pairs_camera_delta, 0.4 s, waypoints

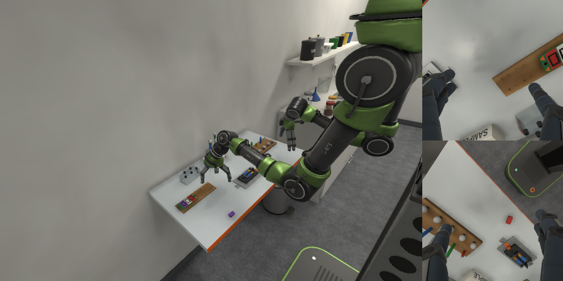R 410 3 1109, 9 86 51, 8 51 -86, 126, tips 0 -75 146, 12 74 147, -12 74 147. L 23 192 998, 9 85 52, -99 11 0, 116, tips 0 67 146, 12 -66 147, -12 -66 147. Base. Camera 1611, -9 -85 -51

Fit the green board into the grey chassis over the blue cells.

R: position x=+0 y=+0 z=+0 thumb thumb_x=+0 thumb_y=+1 thumb_z=+0 index index_x=+0 index_y=-1 index_z=+0 middle middle_x=+0 middle_y=-1 middle_z=+0 | L: position x=-107 y=+35 z=-36 rotation rx=-3.4 ry=-26.1 rz=-15.6 grip=+1 thumb thumb_x=+0 thumb_y=+0 thumb_z=+0 index index_x=+0 index_y=+0 index_z=+0 middle middle_x=+0 middle_y=-1 middle_z=+0
